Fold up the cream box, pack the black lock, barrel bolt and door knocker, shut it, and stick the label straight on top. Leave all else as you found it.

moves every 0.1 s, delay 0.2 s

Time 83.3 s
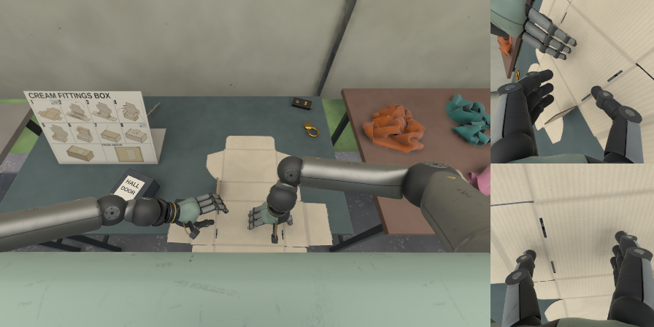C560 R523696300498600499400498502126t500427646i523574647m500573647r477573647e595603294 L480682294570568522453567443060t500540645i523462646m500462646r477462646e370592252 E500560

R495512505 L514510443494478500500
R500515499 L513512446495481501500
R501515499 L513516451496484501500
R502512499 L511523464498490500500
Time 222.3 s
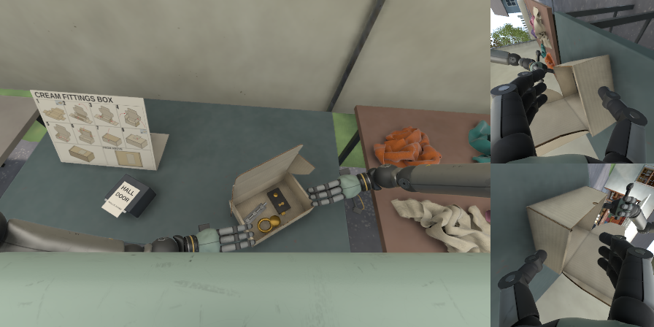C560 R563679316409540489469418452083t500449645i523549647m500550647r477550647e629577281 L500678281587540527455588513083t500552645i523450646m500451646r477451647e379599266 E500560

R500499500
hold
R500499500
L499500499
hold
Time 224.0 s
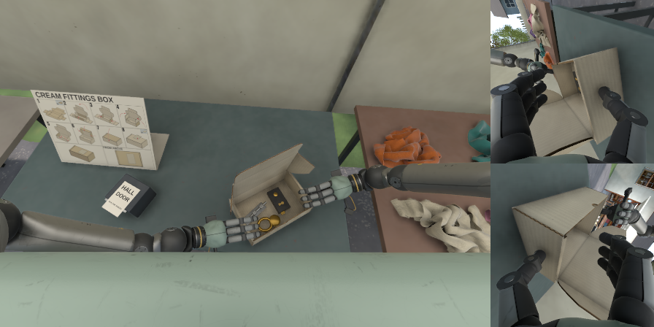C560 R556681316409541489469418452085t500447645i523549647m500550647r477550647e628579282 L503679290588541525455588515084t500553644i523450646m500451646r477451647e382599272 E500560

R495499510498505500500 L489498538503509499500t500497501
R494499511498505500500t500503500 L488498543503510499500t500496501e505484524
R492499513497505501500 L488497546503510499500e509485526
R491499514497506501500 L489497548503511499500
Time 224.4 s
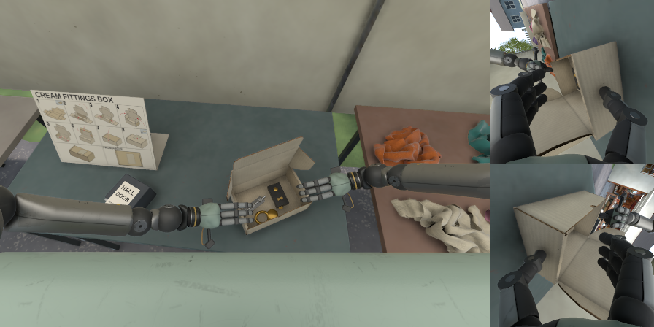C560 R555680320409541494465417456084t500448645i523549647m500550647r477550647e628579281 L499680301590541517456588520085t500553645i523450646m500451646r477451647e382595276 E500560

R490498513498506501500 L490497546503511499500t500495500
R490498512498506502500t500502501 L491497543503510499500
R490498511498505502500 L492497539503509499500t500494500
R491498509498504501500 L494497533502508499500
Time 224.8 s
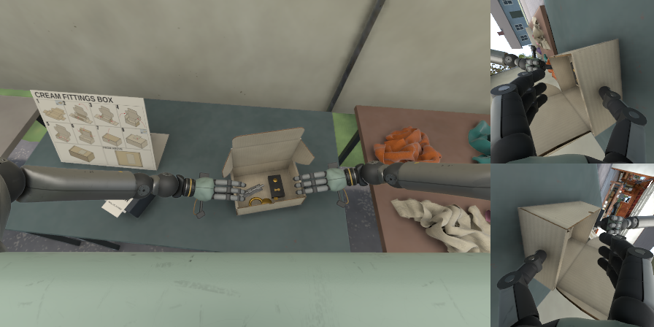C560 R553681326409541501461416463084t500449645i523549647m500550647r477550647e627581280 L493680320591541504460587529085t500553645i523450646m500451646r477451647e386590285 E500560

R492498508498504501500 L497496527502507499500
R493498506 L498496519501505499500t500493500
R496498503500501501500 L498497511501503499500
R505496501 L492496505501502499500
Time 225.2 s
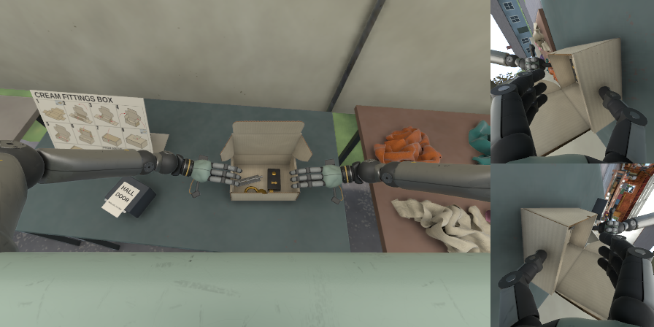C560 R550680330409541505460414468083t500449645i523549647m500550647r477550647e627583279 L490680333591541495463586535085t500553645i523450646m500451646r477451647e393588293 E500560

R516493499500500501500 L483492503t500493500
R524484499t500501500 L474483502t500497500
R528474501t500499500 L472474504500500499500t500502500
R526466505498500503500 L475467508498500496500t500504500
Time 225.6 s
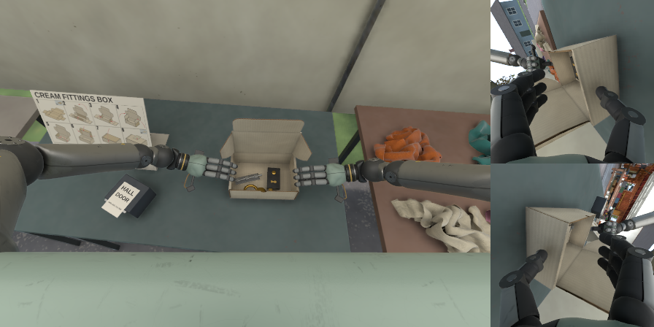C560 R554678331409540506460414469082t500450646i523549647m500550647r477550647e628582279 L485677336591540493464586536079t500547645i523450646m500451646r477451647e393587294 E500560

R522462509496501508500 L479463513495499493500e489486497
R514461517492502514500t500499499 L487460518490498488500
R510460523489502519500 L493459523487498483500
R507459524488502521500 L495460525486498480500
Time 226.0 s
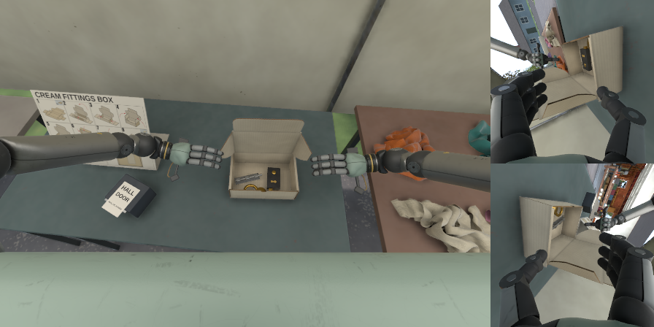C560 R566661336405530505470408475083t500449645i523549647m500550647r477550647e634576274 L475660343595530492473592529082t500550645i523450646m500451646r477451647e385579291 E500560

R507461523489502521500 L496461525486497480500
R501467521491502519500 L501467521488498483500
R495475517493501515500 L507475517491499486500
R491484513496501511500 L511484513494499489500
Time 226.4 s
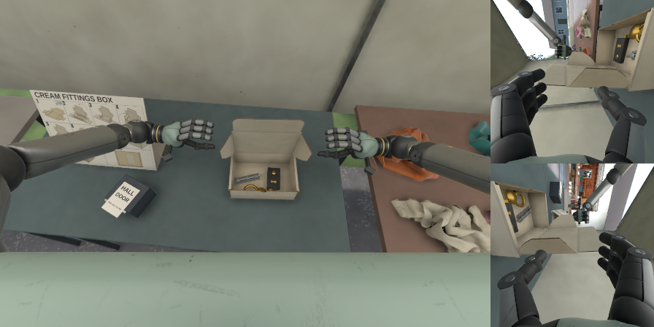C560 R568646345400505505495401490083t500449645i523549647m500550647r477550647e631582273 L473645352600505492496599511082t500550645i523450646m500451646r477451647e388586289 E500560

R490492509498501508500 L511492508497499493500
R493496504 L507496503499500496500
R497498501500500501500
R499499499
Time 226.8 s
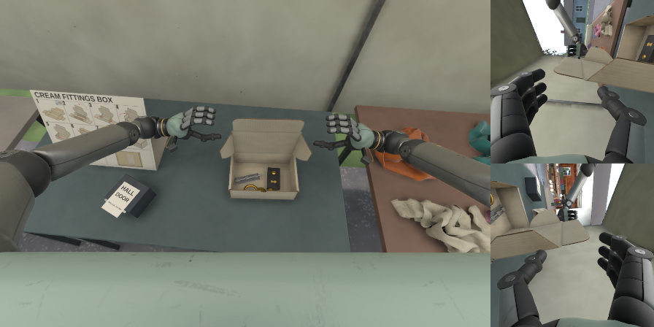C560 R565640351401490506510401496083t500449645i523549647m500550647r477550647e626590274 L478639357599491493510599503082t500550645i523450646m500451646r477451647e394593290 E500560

hold
hold
hold
R499499499
hold
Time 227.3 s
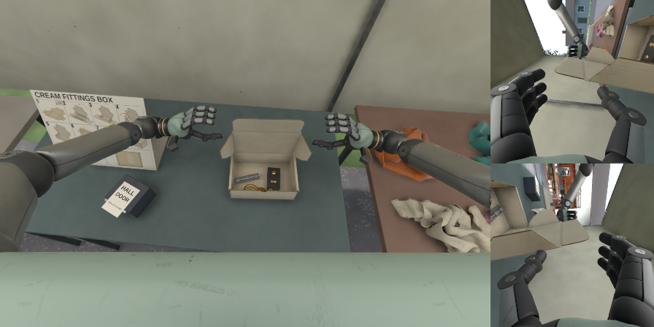C560 R564640351401490506510401496083t500449645i523549647m500550647r477550647e625591275 L478639358599490493510599503082t500550645i523450646m500451646r477451647e395594290 E500560

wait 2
R495499503487498496500t500499500i500501500r500501500 L502500501488500505500t500502500i500499500m500499500r500499500
R491499508474496493500t500498500i500502500m500501500 L505500503475501510500
R490500510470495491500 L506501503471502511500t500502500i500498500m500498500r500498500
R490502510470494491500r500501500 L506503503471502511500i500499500m500499500
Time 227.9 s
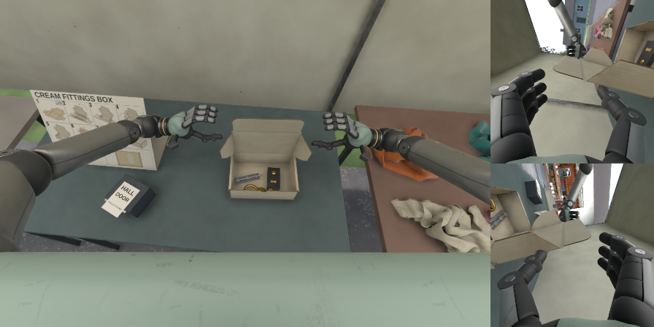C560 R563640352400494505506401510084t500449645i523550647m500550647r477550647e625590276 L479639358600494493505599490083t500551645i523450646m500450647r477450647e394593291 E500560

R489504511470494491500t500498500i500502500m500502500r500502500 L507505503470502512500t500502500i500498500m500498500r500498500
R487505509472495491500t500501500i500499500m500499500r500499500 L509506503473502512500t500499500i500501500m500501500r500501500
R479502506484493489500i500499500m500499500r500499500 L518503502485504513500t500499500m500501500r500501500
R472499502497493487500t500503500 L526499500498506513500t500498500i500502500m500502500r500502500
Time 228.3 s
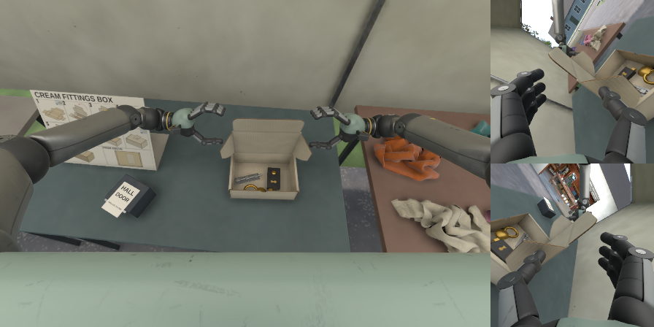C560 R559642357400508497491416553086t500447645i523552647m500551647r477551647e622583286 L482641360599508490488584448086t500553645i523449646m500449647r477449647e395588295 E500560

R476497500504500488500t500501500r500501500 L523497499505501512500m500501500r500501500
R486497499507508490500t500505501i500498500m500498500r500498500 L514498498508493510500t500493500i500503500m500503500r500503500
R491497498508512491500t500513500i500494500m500494500r500494500e524492479 L509497497509488508500t500486500i500507500m500507500r500507500e478496486
R490497498510511493500t500515500i500492500m500492500r500492500 L508497498510489506500t500483499i500508500m500508500r500508500
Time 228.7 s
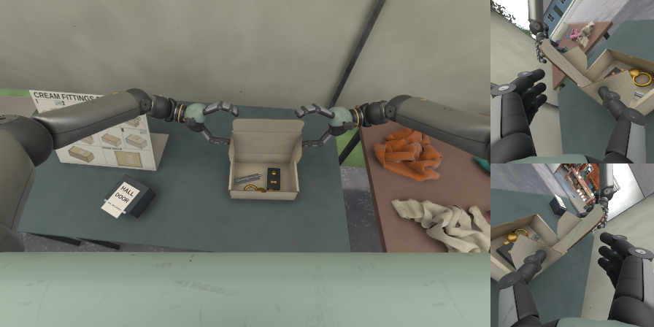C561 R550643358403525493476422557084t500448645i523551647m500550647r477551647e619576291 L491642360596525487472579445083t500552645i523450646m500450647r477450647e399581300 E500560

R492496499516502501500t500521498i500489500m500489500r500489500 L506496498515498498500t500478498i500511500m500511500r500511500
R495497499522493507500t500518498i500490500m500491500r500491500 L504497498521507492500t500481498i500509500m500509500r500509500
R495499498521491504500t500520497i500489500m500491500r500491500 L504499498521509495500t500485498
R495499496518492498500t500513498i500493500m500496500r500496500 L504499497518508501500t500492499i500505500m500502500r500501500
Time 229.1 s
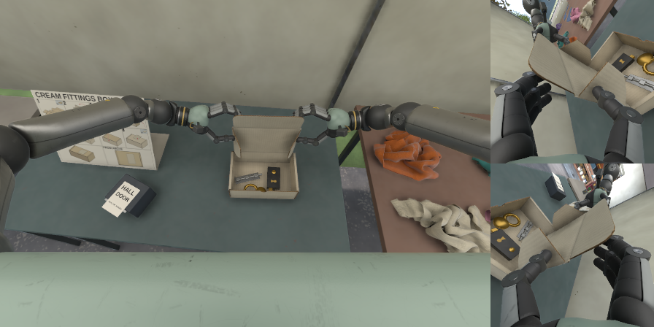C560 R547642359405529506476413543064t500459645i523544647m500541647r477541647e627574285 L493642361595530501473587458062t500540644i523458647m500460647r477460647e391580297 E500560

R496498494517493495500t500506500i500495500m500499500r500499500 L503497494517507504500t500497500i500503500m500499500
R495499492517493493500t500498501m500501500 L503498492517507505500t500501501
R494500492518493488500t500494501i500498500m500502500r500502500 L504500491518508510500t500504501r500499500
R493501492519493484500t500494500m500502500 L505501492519508514500m500499500
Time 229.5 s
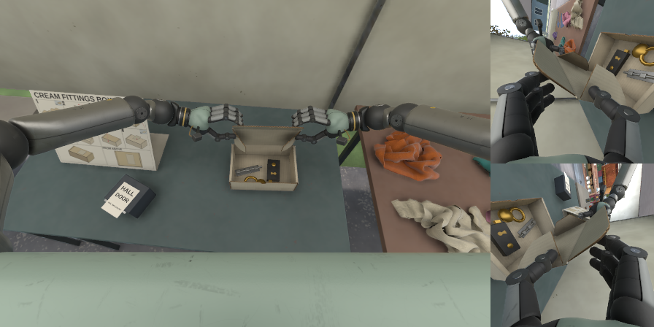C561 R546643356406533503468406513052t500466645i523539646m500536647r477536647e627571286 L494642358594533498467594489056t500537645i523461646m500463647r477463647e392577297 E500560

R495501495513495489500t500496500 L504501496514505510500t500501500
L502500498506502504500
hold
hold
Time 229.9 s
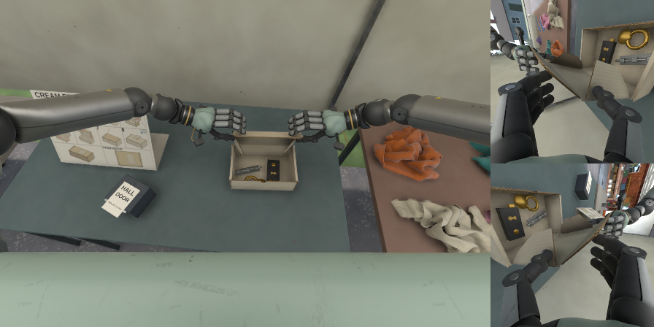C560 R545644355411546503454412495060t500459645i523538646m500537647r477538647e628564287 L495643357588547499454588508062t500542645i523462646m500463646r477463647e391570300 E500560

Lt500495499i500502500m500502500r500502500
R500500500499502501500t500498500i500503500m500503500r500503500 L500499500500499498500t500497500i500501500m500501500r500501500
R503500500496506504500 L498499500496495496500t500500501i500501500m500499500r500499500
R506500500493509506500t500496500i500504500m500504500r500503500 L495499500493491494500t500501500i500499500m500499500r500499500
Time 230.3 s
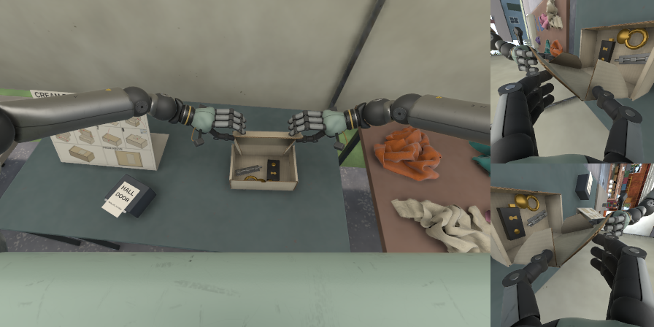C560 R545644355411546504454411497061t500459645i523538646m500538647r477538647e628564286 L495643357589546499454589507060t500541645i523462646m500463647r477463647e391571299 E500560

R508500500492510507500t500494500i500505500m500504500r500504500 L493500500492490493500t500501500m500498500r500498500
R507501500494508506500r500503500 L494501500494492494500i500501500m500499500r500499500
R503502501499503504500t500493500i500505500m500504500r500504500 L497502501498497496500i500501500m500499500r500499500
R500502501502500503500i500502500 L499503501501500497500t500504500i500499500m500496500r500496500
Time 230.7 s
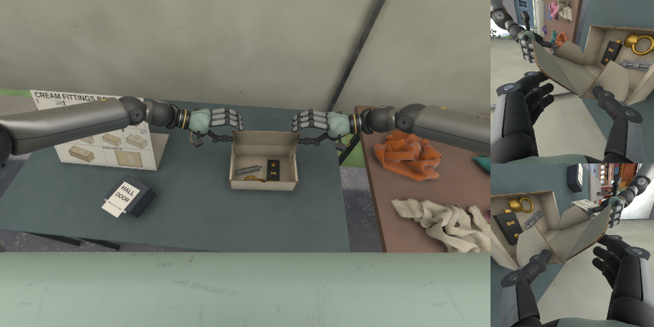C560 R548644355409539512462408512069t500455645i523544646m500542647r477542647e631568281 L493643357592539506462592491063t500543645i523459647m500462646r477462647e387576294 E500560

R499503501502499503500t500493500i500503500m500505500r500505500 L500503501502501497500t500509500i500494500m500492500r500491500
R499503500502499503500i500501500m500503500r500503500 L500504500503501497500t500506500i500498500m500496500r500496500
R499502500503499503500t500493500i500503500m500505500r500505500 L500503500503501497500t500508500i500496500m500495500r500495500
R500502500503499502500m500503500r500503500 L500502500502501498500
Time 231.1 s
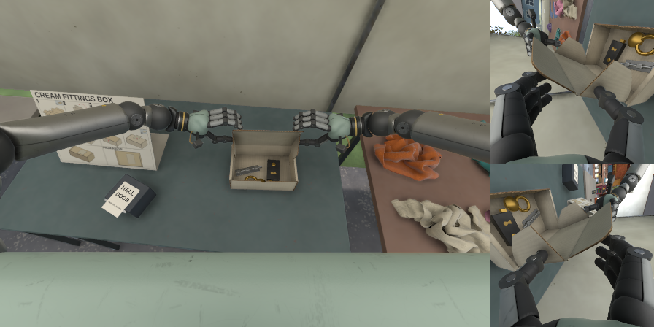C560 R548645356407536512466407510078t500450645i523548646m500546647r477546647e630570281 L493644358593535507465593492071t500546645i523455647m500457647r477457647e388577294 E500560

R500502500503499502500t500493500i500504500m500505500r500505500 L500502500502501498500t500509500i500495500m500493500r500494500
R498503499506498504500t500497500i500501500m500501500r500502500 L501503499506503495500i500497500m500496500r500496500
R496504497512495508500 L503504497512506491500t500507499i500497499m500496500r500496500
R494506491519494508500t500504500i500499500m500500499 L505506491519506491500t500503499i500500499m500499500r500499500
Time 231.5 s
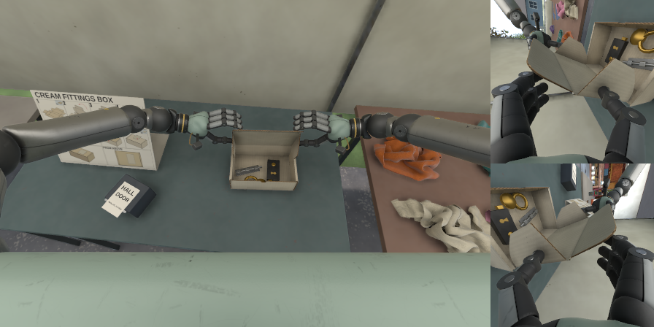C560 R548646356405530512470405503089t500444645i523553646m500551647r477551647e629574282 L493646358595530506470595498085t500554645i523449647m500451647r477452647e389580294 E500560

R495510482525496502500t500508500i500497500m500498500r500498500 L504511481525504497500t500501500m500501500e498507495
R496514474530498496500t500514500i500494500m500496500r500495500e507499491 L503514474530503502500t500496500i500501500m500501500
R496515472531498494500t500520500i500490501m500492501r500492500e508497490 L503515471531502504500t500491501i500504501m500503500r500503500
R495512477527499493500t500527498i500487501m500489500r500489500e506498492 L503513476527501505500t500483500i500508501m500506500r500506500
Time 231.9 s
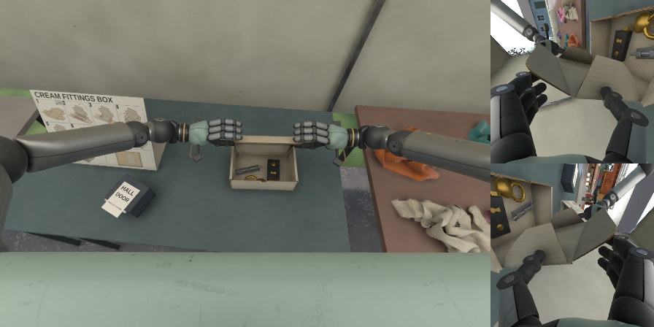C560 R547650351404523513474407475085t500447645i523553646m500550646r477550647e629578280 L494649353597523507476593527087t500555645i523448646m500451647r477450647e389583292 E500560

R494507486520501492500 L504508486520500506500t500474499i500512501m500510500r500511500
R494502494514502492500t500521496i500487499m500491499r500491499 L505502493515499507500t500471497i500513500m500511499r500511499
R494501497512502491500t500519495i500484498m500488498r500488498 L506501496512498508500t500473496i500513499m500511499r500511499
R495501498511503491500t500512497i500488499m500491499r500491499 L506501496512498508500t500476495i500515499m500512499r500512499
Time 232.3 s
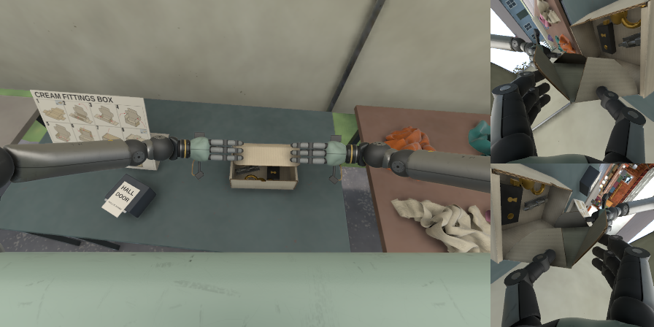C560 R546655343407528522464424446055t500466644i523543647m500539647r477539647e632575276 L494655346595528516468576556069t500545645i523455646m500458647r477458647e385582289 E500560

R496501498511503491500t500500501i500497500m500499500r500499500 L505501495512498508500t500484497i500513499m500510499r500510499
R497501497509502493500t500486503i500505501m500508501r500508501 L504501496510499507500t500492500m500507500r500507500
R498500498505501496500t500481503i500509501m500510501r500510501 Lt500497501i500507500m500504500r500504500
Rt500481503 L501500499502500501500t500501502m500501501r500501501
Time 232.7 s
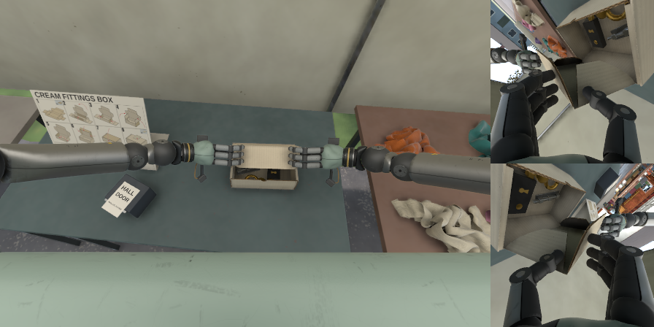C560 R545657342412537531452439437041t500474643i523534646m500533646r477533646e635572274 L495656345589537525456561566035t500524642i523468646m500472645r477472645e383580289 E500560

Rt500484501 L501500499t500502501i500504500
Rt500488500 Lt500503501m500499501r500499501
Rm500501500 Li500503500r500499500
hold
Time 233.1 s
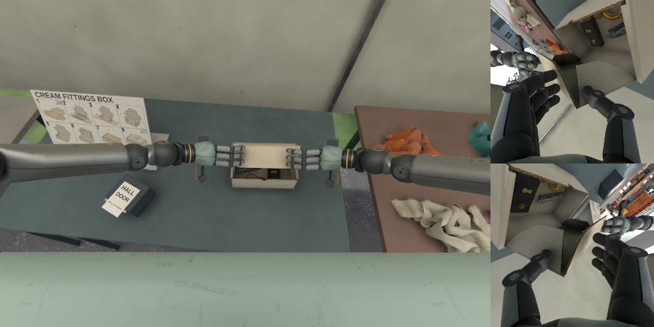C560 R545657342413538531451440436067t500455645i523540647m500540646r477540647e635572274 L495656345589537526455560567035t500526644i523468646m500473646r477472646e383580289 E500560

Rt500498500 Lt500503501m500499500
Rt500500501 Li500502500r500499500
Rt500501500
R497500502503504496500t500503500 L502500499505498503500t500504501i500501500m500498500r500498500
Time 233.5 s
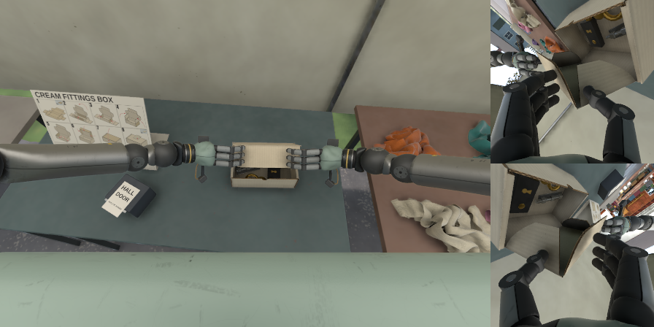C560 R545657342413538532451440436071t500452645i523540647m500540646r477540647e635572274 L495656345589537526455560567037t500527644i523468647m500472647r477472646e383580289 E500560

R493503504507511488500t500503500 L504499497511495508500t500510501i500496500m500493500r500492500
R493503503509512485500t500504500 L506499496513490513500t500515500i500491500m500488500r500487500
R495502500507510488500 L509500497512484517500t500514500i500490500m500488500r500488500
R495502499507509490500t500503500i500498500m500498500r500498500 L510501498511482517500t500513500i500492500
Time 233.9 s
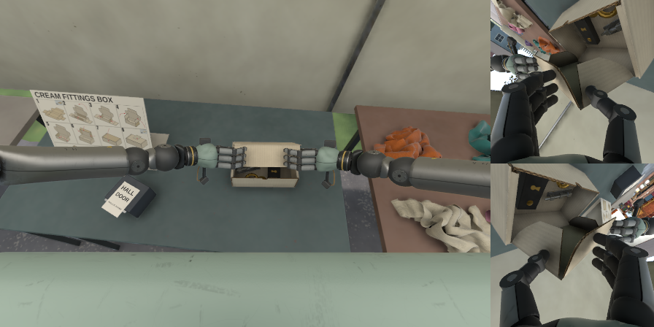C560 R543658344421545543439451438069t500454645i523541646m500540646r477540647e636571273 L496656344584541535447549569047t500532645i523466647m500468647r477467646e383580288 E500560

R495503500507509489500t500506500i500496500m500497500r500497500 L509501500510484515500t500510500
R494503500507510489500 L508502501509485514500t500508500m500498500e520515511
R494503500507511489500t500506500i500495500m500497500r500497500 L508502500508485512500
R494502500507511489500t500506500m500497500 L507502500507485511500
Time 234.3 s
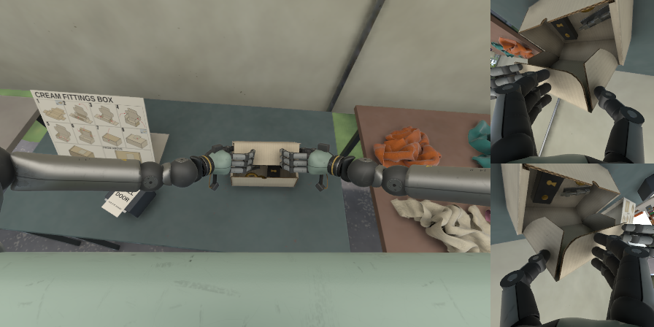C560 R542660345438552559422470445065t500456645i523540646m500538646r477538647e635572272 L500658344558552562420521557071t500547645i523457647m500458647r477458646e388585291 E500560

R495502500507510490500t500504500m500499500 L506502500507486510500t500501500
R496502500506509491500t500502500i500499501e489514510 L505502501506488508500t500498500
R497502500504509492500m500501500r500501500e489512511 L504502501504490507500t500496500
R497501500503508494500t500501500 L503501500503492506500t500495500i500502500m500502500r500502500
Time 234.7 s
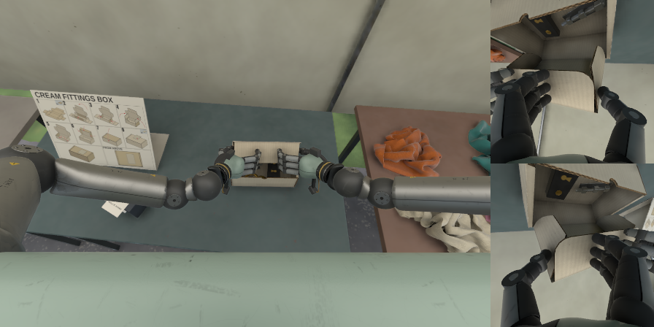C560 R541661345453553571413485454061t500457645i523538646m500536646r477537647e633576274 L502659345538553576409505542075t500551645i523457647m500458647r477458646e397593293 E500560

R497500499503506495500m500501500 L501501499503495504500t500491500i500503500m500503500r500503500
R497500499503504497500t500500499 L500500499502497502500
Rm500501500 Li500503500m500503500r500503500
Ri500501500 Lt500492500
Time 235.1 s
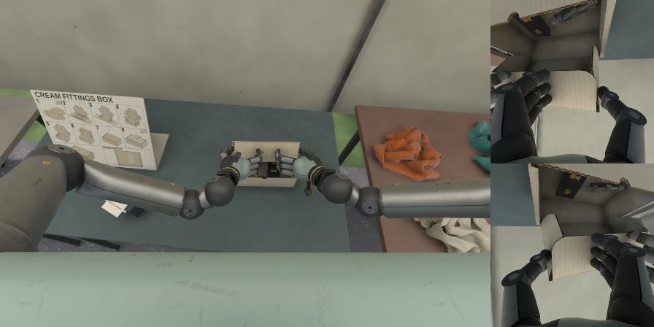C560 R540661345465553577408495462062t500457645i523538647m500537646r477537646e630581277 L502659345527552581406498533074t500549645i523457646m500458646r477459646e407597297 E500560

R499500501500500499500t500501500
Rr500501500
Lt500493500
Lt500494500r500501500
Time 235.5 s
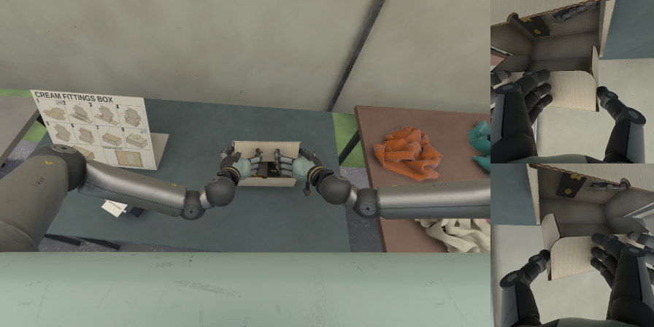C560 R540661346466553578407495462064t500455644i523538647m500538646r477538647e629582277 L502659346527552581406497533072t500548645i523457646m500458646r477460646e408597297 E500560

R498500499497498500500m500501500 L501500499497501500500i500502500m500502500
R498500497492495500500t500501500i500502500m500502500r500502500 L501501497491504500500t500496500i500501500m500501500r500499500
R499500495488493500500i500504500m500504500r500504500 L500501495488505500500t500498500i500497500m500497500r500495500
R499501494487493500500t500499500i500505500m500505500r500505500 L498501494487506500500t500499500i500496500m500495500r500494501
